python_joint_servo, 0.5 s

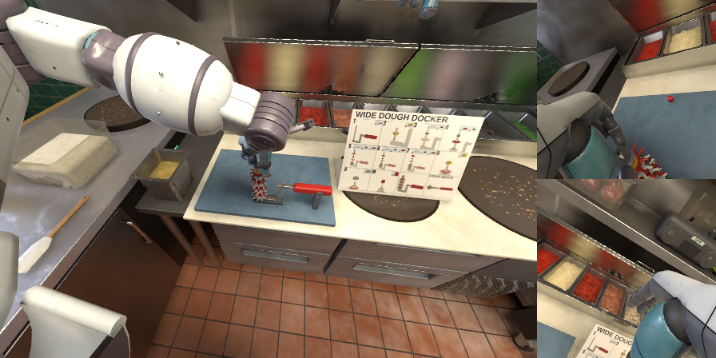R joints 111 35 -52 102 68 -112 54, 682 -125 1460, 0 0 -100, 100 0 0, 119, tips 21 -14 152, 30 130 154, 6 130 155. L joints 124 43 -115 131 65 -96 135, 561 159 1081, 0 -3 -100, -69 -72 2, 17, tips 24 -32 133, 25 -84 135, 9 -54 92. Torso joints 527. Base. Head 14 48. Camera 155 20 1501, 65 17 -74, 25 -97 0
right.servo_j([1.944, 0.611, -0.912, 1.779, 1.179, -1.949, 0.944])
right.gripper.move(0.119)
right.move_thumb(0.021, -0.014, 0.152)
right.move_index(0.030, 0.130, 0.154)
right.move_middle(0.006, 0.130, 0.155)
left.servo_j([2.156, 0.750, -2.000, 2.295, 1.134, -1.684, 2.354])
left.gripper.move(0.017)
left.move_thumb(0.024, -0.032, 0.133)
left.move_index(0.025, -0.084, 0.135)
left.move_middle(0.009, -0.054, 0.092)
torso.move(0.527)
base.move(0.000, 0.000, 0.000)
head.move(0.253, 0.833)

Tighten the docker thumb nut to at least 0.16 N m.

left.servo_j([2.150, 0.646, -1.994, 2.186, 1.360, -1.817, 2.682])
left.move_middle(0.009, -0.055, 0.092)
head.move(0.252, 0.830)
